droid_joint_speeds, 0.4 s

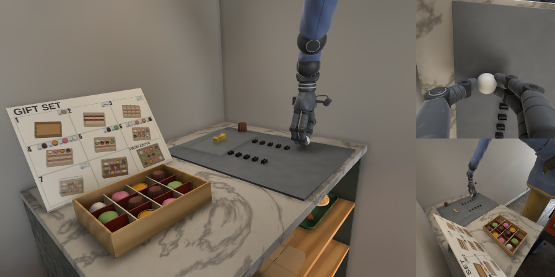R joints 33 132 -126 96 -4 28 30, -226 -948 906, 0 0 -100, 82 57 0, 31, tips 0 -27 176, 15 26 178, -15 26 177. Torso joints 727. Base. Camera 308 -107 1225, -18 -94 -30, -98 21 -6

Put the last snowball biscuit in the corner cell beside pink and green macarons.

[-0.06, 0.06, 0.05, 0.01, -0.01, 0.06, -0.01, 0.89, 0.000, 0.000, 0.000, 0.000, 0.000, 0.000, 0.000, 0.000, 0.000, 0.000, 0.000, 0.000, 0.000]
